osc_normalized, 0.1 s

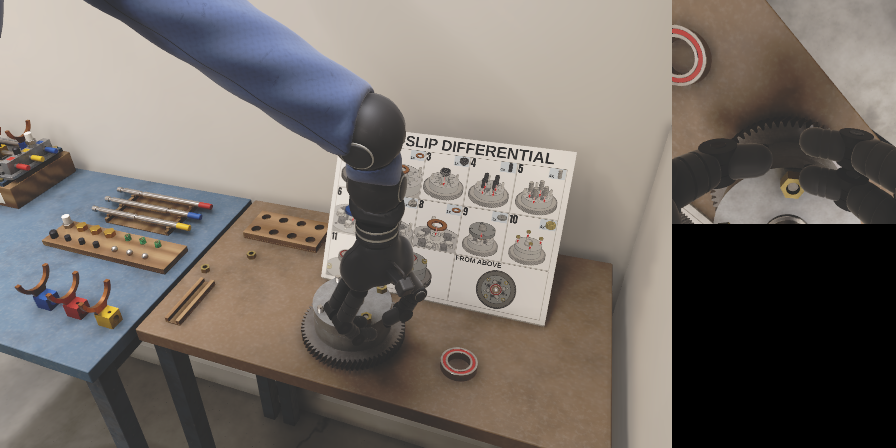R 482 -760 879, 0 0 -100, -17 98 0, 19, tips 0 -20 158, 15 20 160, -15 22 161. Base. Camera -132 -588 1524, 81 -15 -57, -22 -97 -6

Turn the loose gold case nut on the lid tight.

[0.042, 0.002, 0.002, 0.000, 0.000, 0.000, 0.75, 0.000, 0.000, 0.000, 0.000, 0.000, 0.000, 0.000, 0.000, 0.000, 0.000, 0.000, 0.000]
